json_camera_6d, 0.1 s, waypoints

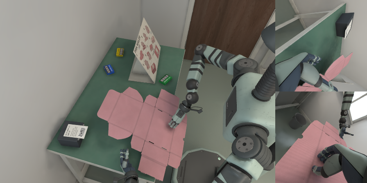R 223 197 1210, -21 54 81, -58 61 -55, 25, tips 13 20 104, 18 59 105, 3 57 104, -10 59 102. L -65 298 1005, -5 -95 30, 32 -30 -90, 81, tips 13 11 103, 18 -88 105, 3 -89 105, -11 -90 102. Base. Camera 1830, 0 -65 -76
{"right": {"position": [0.223, 0.197, 1.210], "rotation": [0.792, 0.581, -0.189, -0.575, 0.605, -0.550], "gripper": 0.025, "thumb": [0.013, 0.020, 0.104], "index": [0.018, 0.059, 0.105], "middle": [0.003, 0.057, 0.104], "ring": [-0.010, 0.059, 0.102]}, "left": {"position": [-0.065, 0.298, 1.005], "rotation": [-0.946, -0.052, -0.321, 0.321, -0.299, -0.899], "gripper": 0.081, "thumb": [0.013, 0.011, 0.103], "index": [0.018, -0.088, 0.105], "middle": [0.003, -0.089, 0.105], "ring": [-0.011, -0.090, 0.102]}, "base": [0.000, 0.000, 0.000]}

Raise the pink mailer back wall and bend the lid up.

{"right": {"position": [0.223, 0.197, 1.213], "rotation": [0.786, 0.585, -0.201, -0.587, 0.603, -0.540], "gripper": 0.026, "thumb": [0.013, 0.020, 0.104], "index": [0.017, 0.058, 0.105], "middle": [0.003, 0.058, 0.105], "ring": [-0.010, 0.059, 0.102]}, "left": {"position": [-0.070, 0.300, 1.018], "rotation": [-0.944, -0.068, -0.323, 0.328, -0.305, -0.894], "gripper": 0.081, "thumb": [0.013, 0.010, 0.103], "index": [0.018, -0.089, 0.104], "middle": [0.003, -0.089, 0.105], "ring": [-0.011, -0.090, 0.102]}, "base": [0.000, 0.000, 0.000]}
